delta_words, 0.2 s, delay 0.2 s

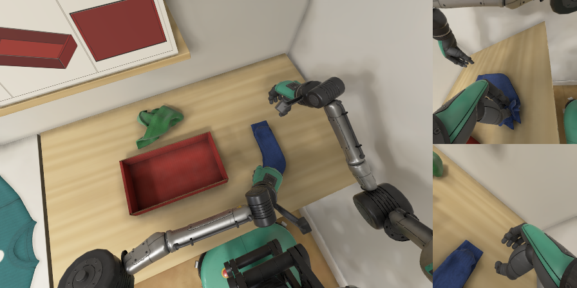R 211 595 383, 2 100 -2, -38 2 92, 42, tips 15 19 124, 21 75 126, 4 76 125, -13 76 121, -28 77 109. L 155 640 112, -3 100 -4, -52 -5 -85, 0, tips 15 -38 125, 22 -53 126, 4 -52 126, -13 -47 122, -28 -49 110. Base. Camera 676, 0 93 38, 100 0 0

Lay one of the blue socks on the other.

R right 0 open 1t500500500i500500500m500501500l500500500 L right 1 up 12 away 2 tipnear 5 tipleft 3t503476490i498512495m501508496r500500500l500499500 B500500500
